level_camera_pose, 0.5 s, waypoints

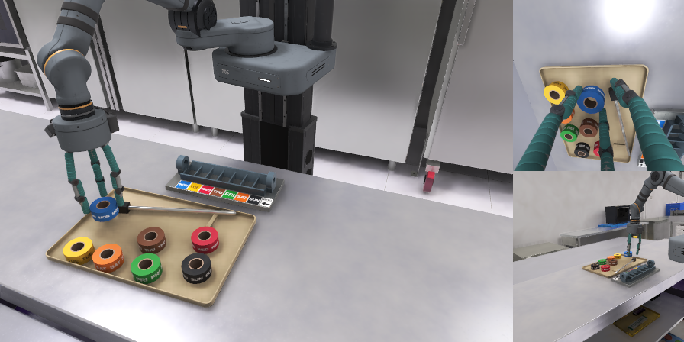R -360 532 670, 3 99 -13, -35 13 93, 65. Base. Camera 592, -2 57 82, 100 3 0
R410633418503599487465513593065 B500500500

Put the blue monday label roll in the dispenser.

R422612428474595515450473582061
